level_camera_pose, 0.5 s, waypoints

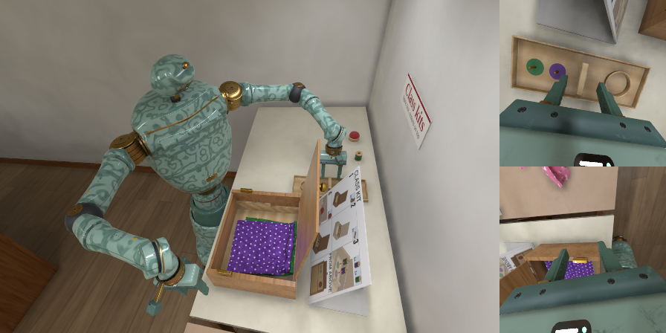R -258 721 250, 15 99 -2, -99 15 7, 55. L 245 873 761, -6 96 -28, -98 0 22, 55. Base. Camera 959, -10 70 70, 99 14 0
R435680313515599498401515507055 L561718440494596472402500522055 B500500500

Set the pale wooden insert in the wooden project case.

L561732438
